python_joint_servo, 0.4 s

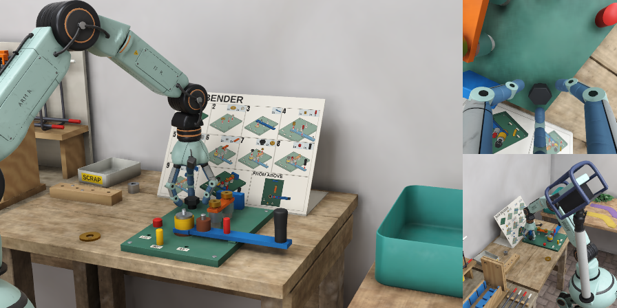R joints 23 27 91 5 51 -117, 472 -210 28, 0 0 -100, -1 100 0, 56, tips 0 -36 147, 31 18 147, -31 18 147. Torso joints 164. Base. Camera -929 -970 570, 88 41 -26, 42 -91 -2
arm.servo_j([0.408, 0.478, 1.596, 0.094, 0.890, -2.038])
arm.gripper.move(0.056)
arm.move_thumb(0.000, -0.036, 0.147)
arm.move_index(0.031, 0.018, 0.147)
arm.move_middle(-0.031, 0.018, 0.147)
torso.move(0.164)
base.move(0.000, 0.000, 0.000)

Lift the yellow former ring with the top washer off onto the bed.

arm.servo_j([0.422, 0.440, 1.607, 0.095, 0.919, -1.990])
arm.move_middle(-0.032, 0.019, 0.146)
